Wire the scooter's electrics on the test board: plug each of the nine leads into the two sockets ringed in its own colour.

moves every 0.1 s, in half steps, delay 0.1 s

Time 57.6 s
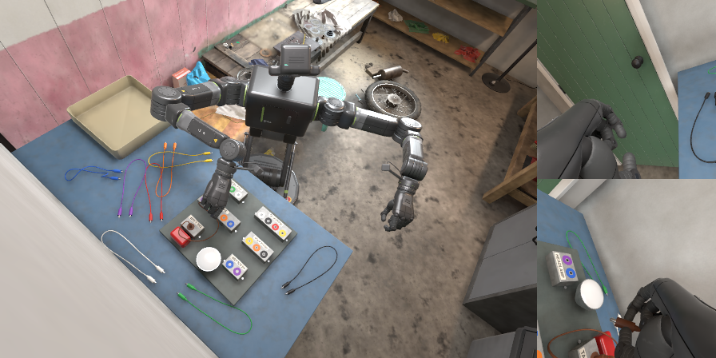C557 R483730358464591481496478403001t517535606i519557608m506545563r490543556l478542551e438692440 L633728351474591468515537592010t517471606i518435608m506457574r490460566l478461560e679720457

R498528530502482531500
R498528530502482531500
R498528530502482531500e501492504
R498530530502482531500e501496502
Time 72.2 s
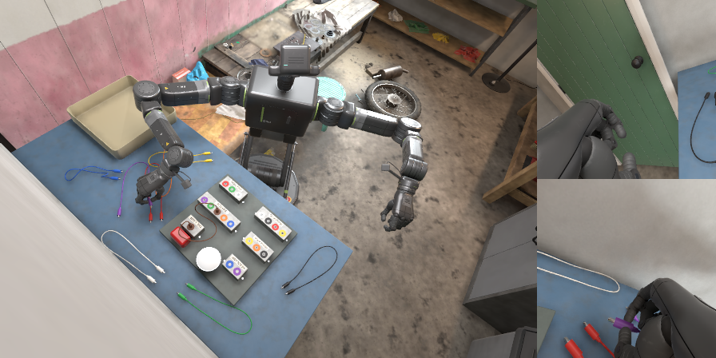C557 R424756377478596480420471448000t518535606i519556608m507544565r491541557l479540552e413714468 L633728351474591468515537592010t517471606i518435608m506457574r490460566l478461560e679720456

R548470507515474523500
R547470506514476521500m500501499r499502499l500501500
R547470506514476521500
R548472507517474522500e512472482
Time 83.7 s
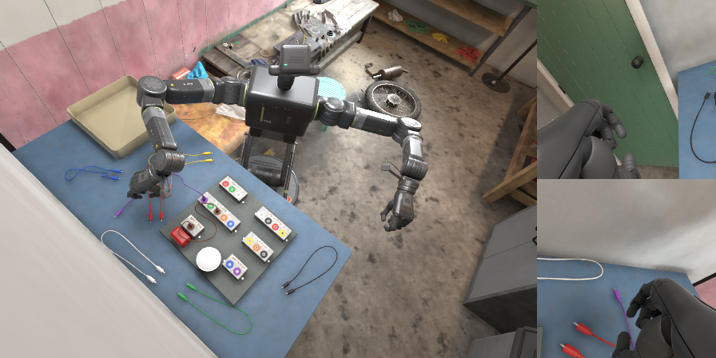C557 R423746376497600500402498481011t517528606i518565608m506544574r490541566l478539560e422698457 L633728351474591467515537592010t517471606i518435608m506457574r490460566l478461560e679720457

R449518496481532499500
R451518495481532499500
R451520497482532501500
R451520497480532503500
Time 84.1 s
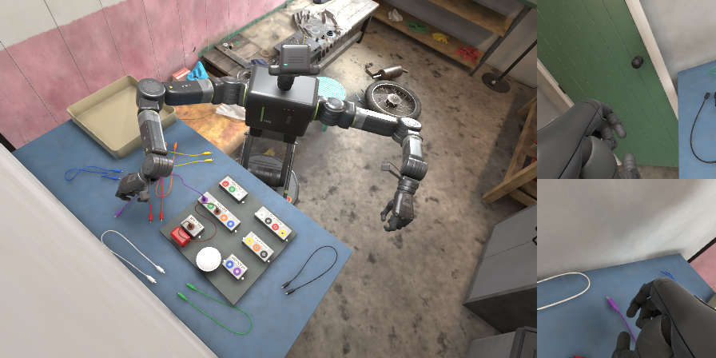C557 R411751374498599485400499508011t517528606i518565608m506544574r490541566l478539560e420702457 L633728351474591467515537592010t517471606i518435608m506457574r490460566l478461560e679720457

R453522496480534503500
R460524497480534503500
R466528499483532505500
R475530499485528506500
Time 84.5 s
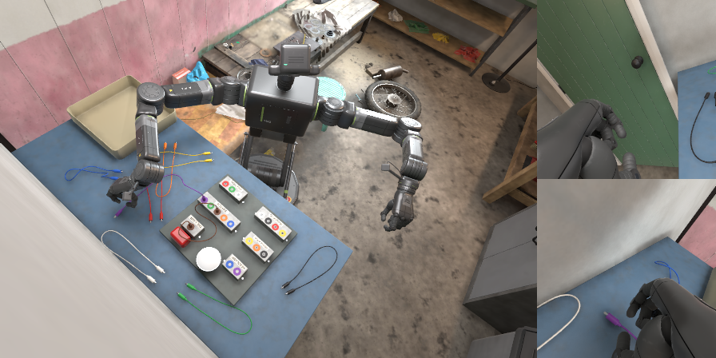C557 R401756373491596473405500532011t517528606i518565608m506544574r490541566l478539560e420706456 L633728351474591467515537592010t517471606i518435608m506457574r490460566l478461560e679720457

R484528500487522506500
R490522501491516505500
R494516502494510502500
R498508501
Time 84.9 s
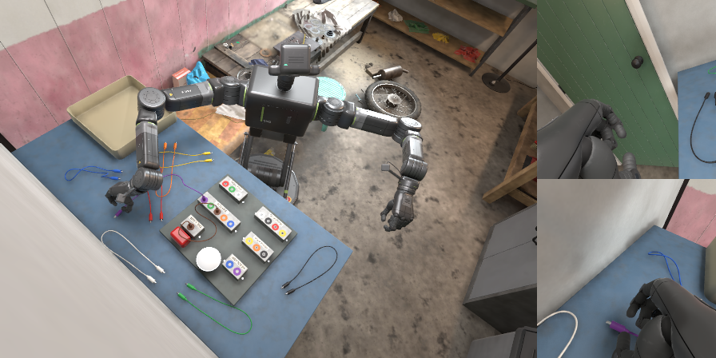C557 R397763372482592466412500548011t517528606i518565608m506544574r490541566l478539560e420709454 L633728351474591468515537592010t517471606i518435608m506457574r490460566l478461560e679720457

hold
R501498502
hold
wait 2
R493508504501500502500
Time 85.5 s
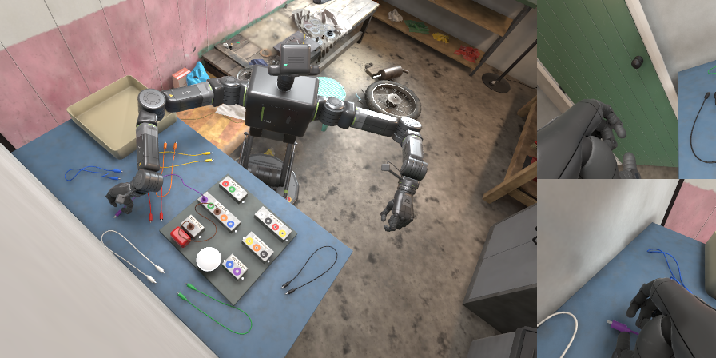C557 R397764372481592466413501549011t517528606i518565608m506544574r490541566l478539560e421710454 L633728351474591467515537592010t517471606i518435608m506457574r490460566l478461560e679720457

R485516506
R481520505
R481520505
R489528505
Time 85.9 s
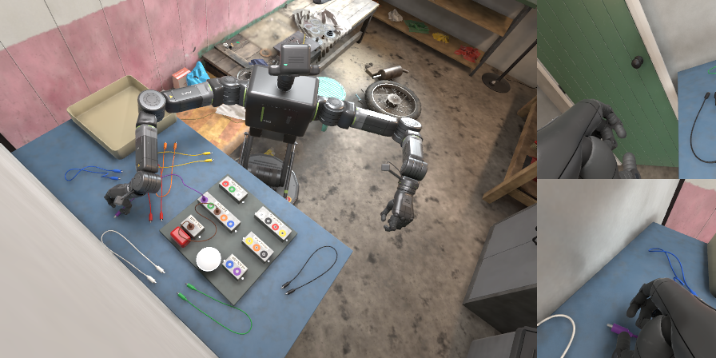C557 R394767372481592466413500549011t517528606i518565608m506544574r490541566l478539560e420712454 L633728351474591467515537592010t517471606i518435608m506457574r490460566l478461560e679720457

R497534503
R499532502e502508493
R501526502
R501518502
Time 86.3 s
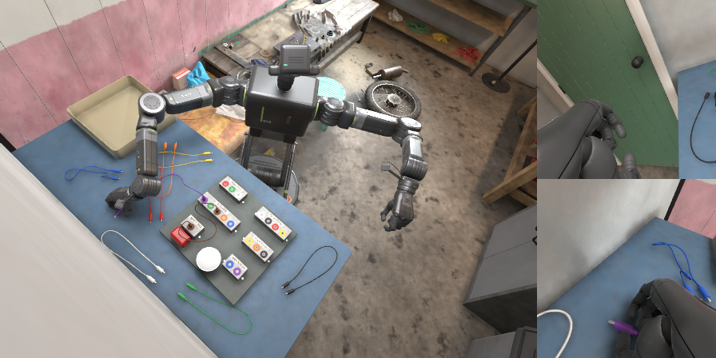C557 R393774373480592466413500549011t517528606i518565608m506544574r490541566l478539560e420714453 L633728351474591468515537592010t517471606i518435608m506457574r490460566l478461560e679720456

R501512502
hold
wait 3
R501500502t500500501
hold
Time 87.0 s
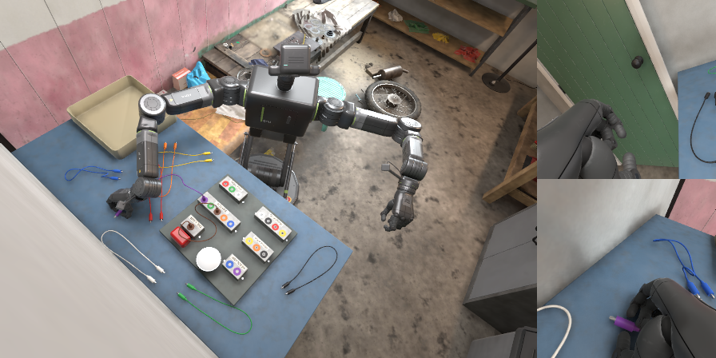C557 R393777373481592466413500549011t518529606i518565608m506544574r490541566l478539560e420715453 L633728351474591467515537592010t517471606i518435608m506457574r490460566l478461560e679720456

hold
Rt500505500i501495500
R499498502
R499496502
Ri500495500
Ri500495500
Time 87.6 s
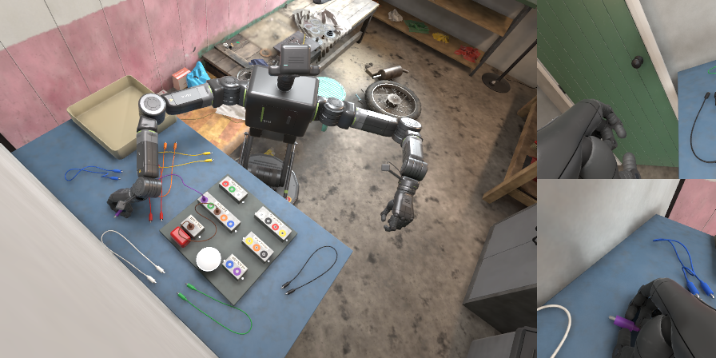C557 R393777373481592466413500549004t518533606i519561608m506544574r490541566l478539560e420715453 L633728351474591468515537592010t517471606i518435608m506457574r490460566l478461560e679720456

Rt500501500i500495500
R501492502t500499499i500499499
R500486500t500503498i500497498m500500498r500500498l501501498
R504474499501498502500t500506496i501495496m500500497r500500497
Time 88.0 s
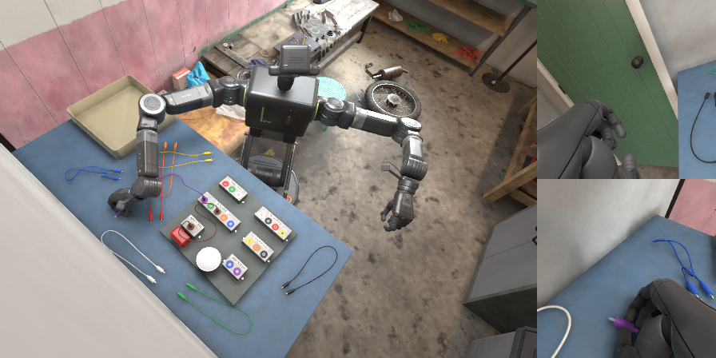C557 R393776373481592466413500549002t518533607i518557608m506544574r490541566l478539560e420715453 L633728351474591467515537592010t517471606i518435608m506457574r490460566l478461560e679720456

R508464498504494505500t501507497m500500497l501501497
R515456494507486510500t501507497i501493497m500500497r500500497
R523452487510478514500m500500497r500500497l500500498
R533452485513472517500m500500497r500500497l500500498e509474489
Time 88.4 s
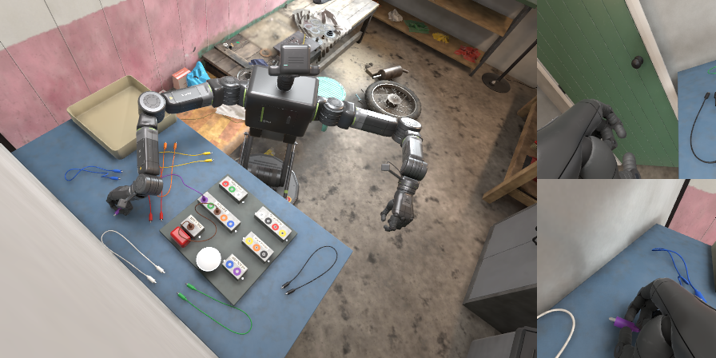C557 R394769372479592467411495545000t518535605i519557607m506544571r490541563l479540557e420712453 L633728351474591467515537592010t517471606i518435608m506457574r490460566l478461560e679720456

R542452478514470519500t501507497i502493496m500500497r500500497l500500498e513470488
R545456477514470521500m500500497r500500497l500501498
R547456474514470521500
R549458474514470521500m500500497r500501497l500501498
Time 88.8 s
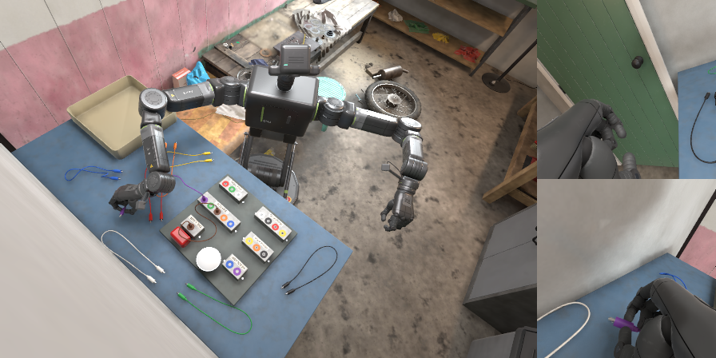C557 R401761368474592471405481527000t518535606i519556608m506544568r490541560l479540555e423707451 L633728351474591467515537592010t517471606i518435608m506457574r490460566l478461560e679720457

R549456474514470519500
R549456476514470519500
R549456476514470519500m500501498r499501499l500501498e517472487
R549456476514468521500e521470486
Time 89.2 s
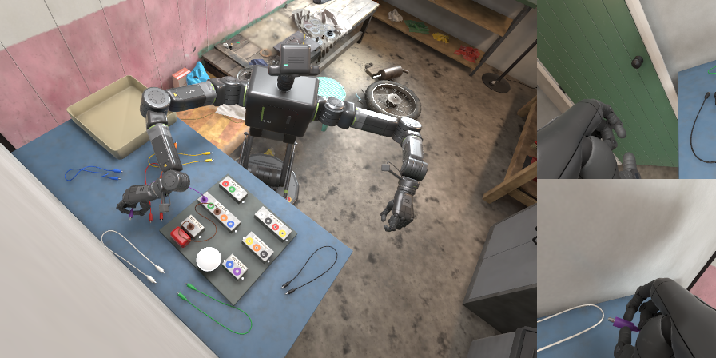C557 R413751362465590474407464500000t518535606i520556608m506544564r490541557l478541552e426702448 L633728351474591468515537592010t517471606i518435608m506457574r490460566l478461560e679720456

R549458476514468519500e522468488
R549458474514470519500t501508497r500501499e522472488
R547458474514470519500
R549460474514470519500
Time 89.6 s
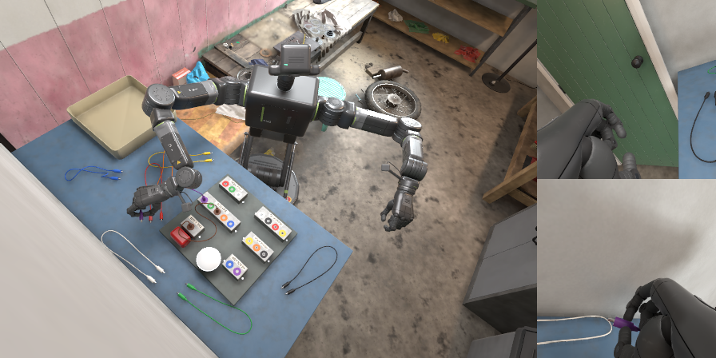C557 R423742356458587474416452475001t518535606i520556608m506545563r490542556l478542551e431696445 L633728351474591468515537592010t517471606i518435608m506457574r490460566l478461560e679720457

R551466475514468519500
R555474472512468522500
R557482472512470522500e525482485
R560488469514470519500e530484479
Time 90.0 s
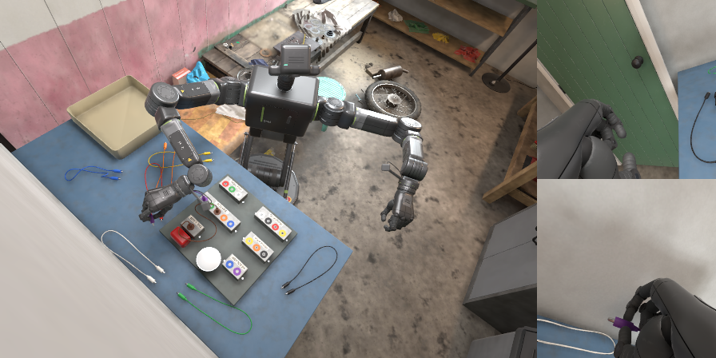C557 R434735350451583472433444452001t518535606i520557608m506545563r490543556l478542551e435692443 L633728351474591467515537592010t517471606i518435608m506457574r490460566l478461560e679720457

R558492469514470519500e530486479
R558494471514470519500
R558496471514468519500
R560498469514468519500e521508478
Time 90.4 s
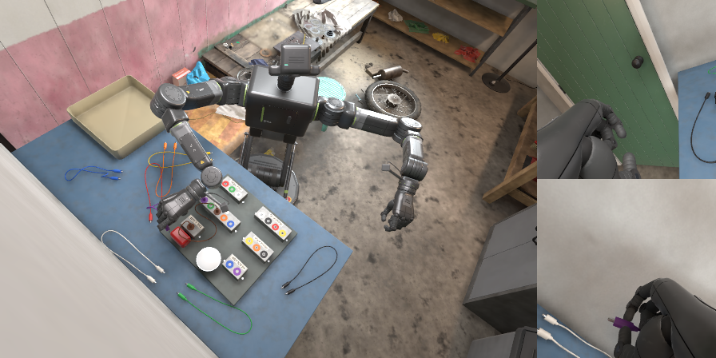C557 R447733343445578469454441433001t518535606i520557608m506545563r490543556l478542551e441689439 L633728351474591467515537592010t517471606i518435608m506457574r490460566l478461560e679720457

R560500469514468519500e519512478
R558502471514470519500
R558500471514470519500
R558500471512470520500
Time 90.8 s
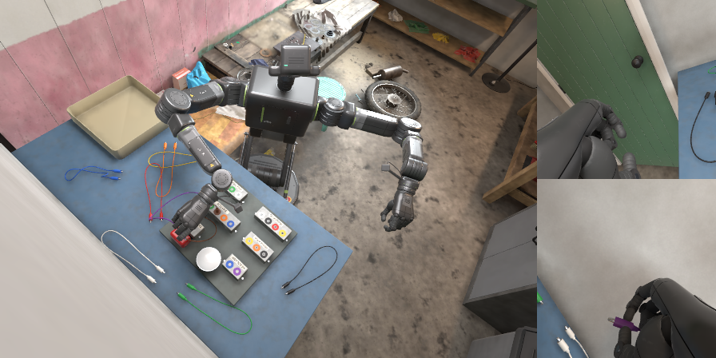C557 R459733337442574465477444421001t518535606i520557608m506545563r490543556l478542551e446690435 L633728351474591468515537592010t517471606i518435608m506457574r490460566l478461560e679720456

R560504471514468519500
R558510469514468519500e533494483
R556512470514470519500e534498480
R557514472514470519500e532502481
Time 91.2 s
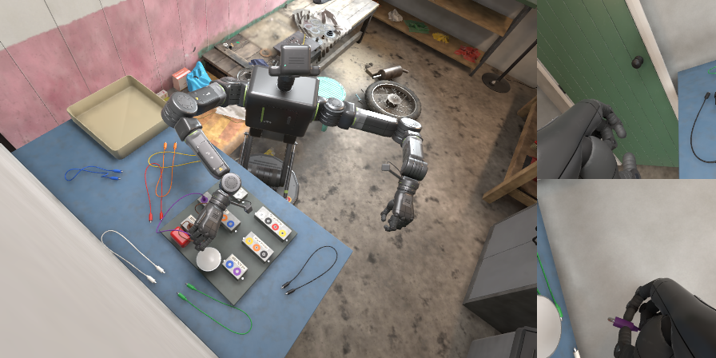C557 R473734329440568458507452413001t518535606i520557608m506545563r490543556l478542551e452690431 L633728351474591467515537592010t517471606i518435608m506457574r490460566l478461560e679720456

R557516472514468519500e532504481
R557516472514468519500
R557518472514468521500e530516479
R557516472512470520500e527526476
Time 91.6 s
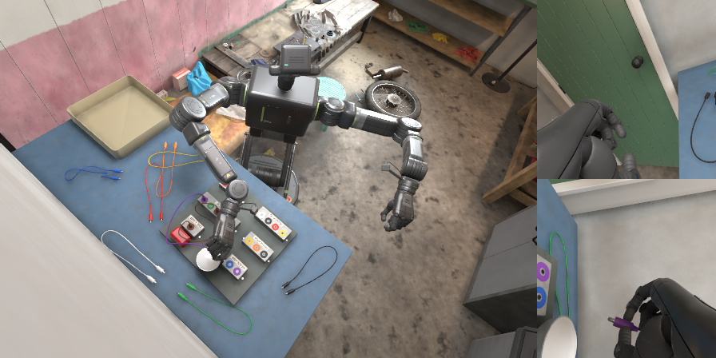C557 R486738323441564451533464413001t518535606i520557608m506545563r490543556l478542551e459690427 L633728351474591468515537592010t517471606i518435608m506457574r490460566l478461560e679720457

R555518472514470519500e527526478
R551516473514470519500e526528480
R545524477514468519500e519540478
R535526484511472518500e510542483
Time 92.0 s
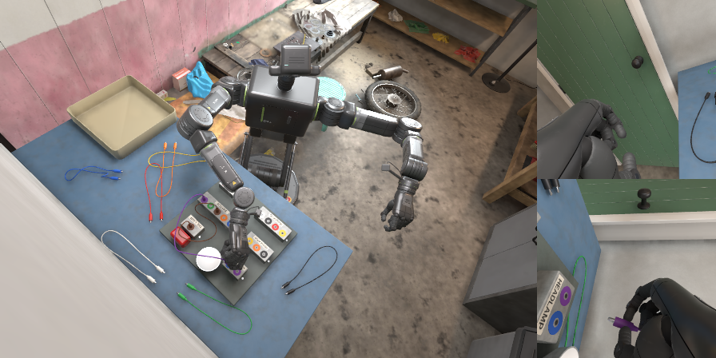C557 R498742316443561445556479420001t518535606i520557608m506545563r490543556l478542551e464695422 L633728351474591468515537592010t517471606i518435608m506457574r490460566l478461560e679720457

R520530490510478514500e509530487
R511526495507484509500e507516494
R506518498504490505500e507508496
R503508503
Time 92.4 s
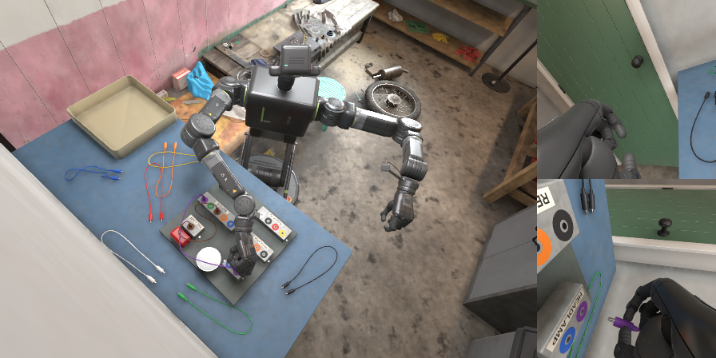C557 R503748313446559440569491428001t518535606i520557608m506545563r490543556l478542551e466701420 L633728351474591468515537592010t517471606i518435608m506457574r490460566l478461560e679720456

R499504504500498500500
Rt502508496i500492496
R498498501500500500500
hold
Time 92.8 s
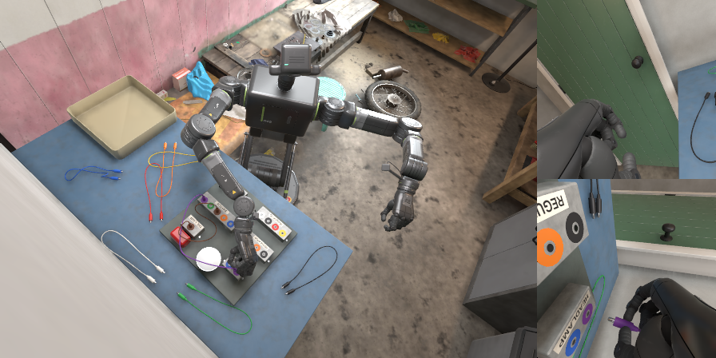C557 R504750313447559439572493431001t518535606i520556608m506545563r490543556l478542551e466702420 L633728351474591467515537592010t517471606i518435608m506457574r490460566l478461560e679720457

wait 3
R497496503
hold
R497496503
hold
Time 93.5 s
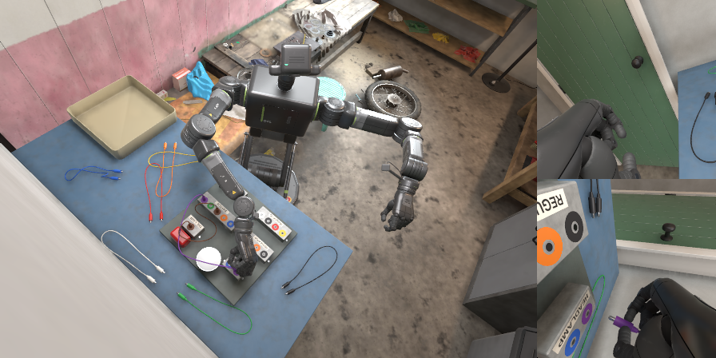C557 R504750313447559439572493431001t519535606i519556608m506545563r490543556l478542551e467702420 L633728351474591468515537592010t517471606i518435608m506457574r490460566l478461560e679720457

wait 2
R498510507
R496522507
R495526505
R497520503
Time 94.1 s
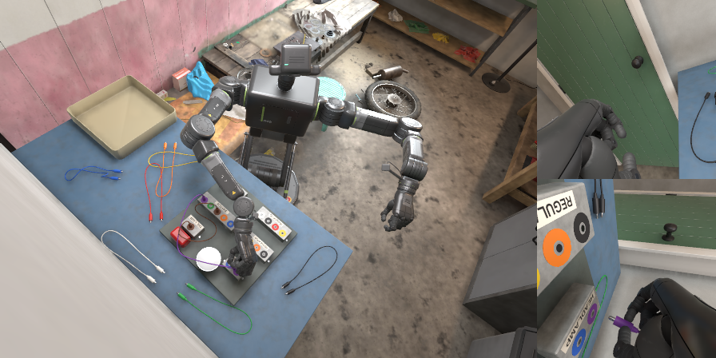C557 R504752313447559439572493431001t519535606i519556608m506545563r490543556l478542551e466703420 L633728351473591467515537592010t517471606i518435608m506457574r490460566l478461560e679720457

R499516504
R499510504
R499506502
R499504504
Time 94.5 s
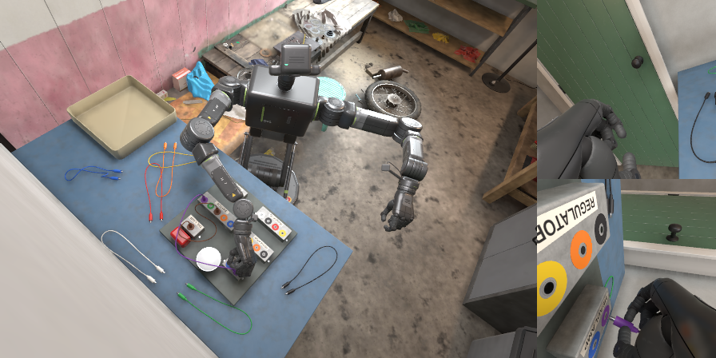C557 R504756314447559439572493431001t519535606i519556608m506545563r490543556l478542551e465706419 L633728351473591468515537592010t517471606i518435608m506457574r490460566l478461560e679720457

R502502508
R505500511
R508500512t501507497
R508500512
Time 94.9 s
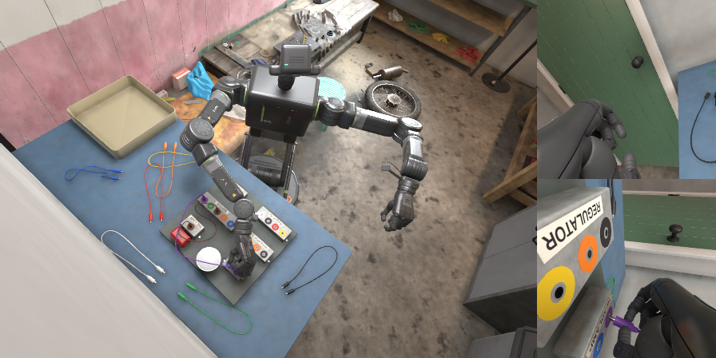C557 R504757315447559439572493431001t519535606i518556608m506545563r490543556l478542551e465706419 L633728351474591467515537592010t517471606i518435608m506457574r490460566l478461560e679720457

hold
R499500502
hold
R498500501
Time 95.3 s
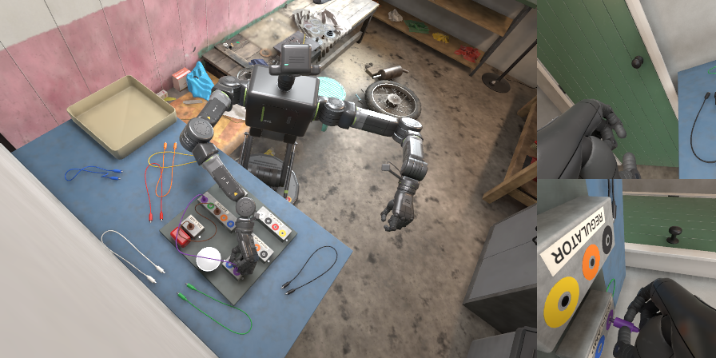C557 R505757316447559439572493431001t519535606i518557608m506545563r490543556l478542551e465706419 L633728351473591467515537592010t517471606i518435608m506457574r490460566l478461560e679720457

hold
hold
Rt501510495i502490493l500500501
R498502501t502518489i504482487m500500501r500500501l501499501
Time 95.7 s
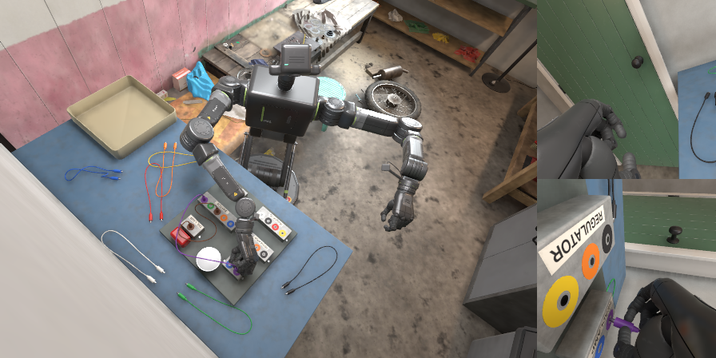C557 R505757315447559439572493431001t519535606i518556608m506545563r490543556l478542551e465706419 L633728351474591467515537592010t517471606i518435608m506457574r490460566l478461560e679720457

R499506502t503526482i506476480
R499510504
R500514506t504527481i506475479r500500499
R502520506m500500499l500501499
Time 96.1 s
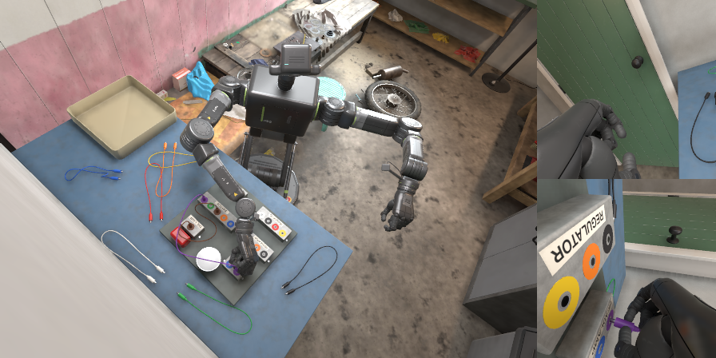C557 R505757315447558439572493431000t518536606i518557608m506545564r490543557l479541552e465706419 L633728351473591467515537592010t517471606i518435608m506457574r490460566l478461560e679720457

R502524506t505526482i507474478
R502522506e505506496
R500522506
R500524506
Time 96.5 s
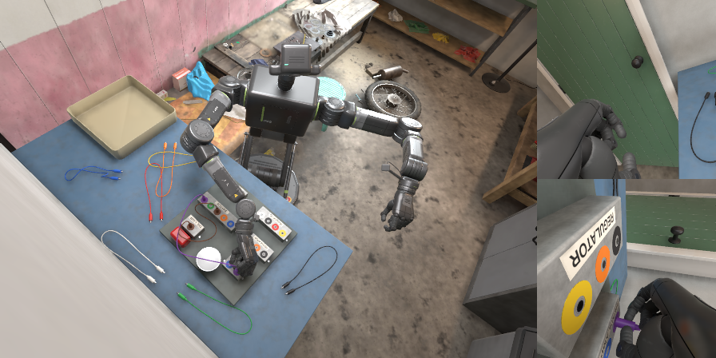C557 R506760315447558439572492431000t516537606i518557609m506545563r490543556l478542551e465708419 L633728351474591468515537592010t517471606i518435608m506457574r490460566l478461560e679720456

R499526504t506525481r500501500
R499524504
R499516504
R499508504
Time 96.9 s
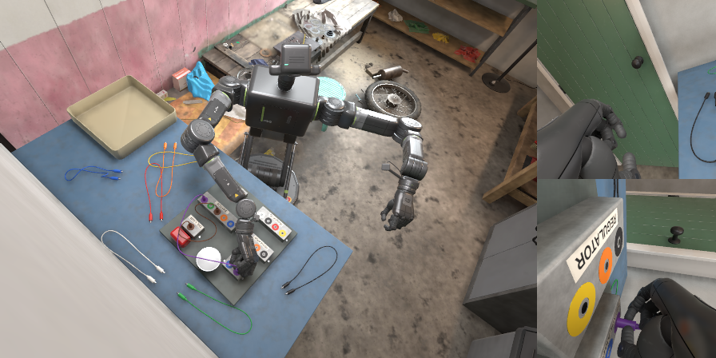C557 R506760316447558438572492431000t515537606i518558609m506545563r490543556l478542551e465708419 L633728351473591467515537592010t517471606i518435608m506457574r490460566l478461560e679720456

R499500504
R499494504
hold
hold
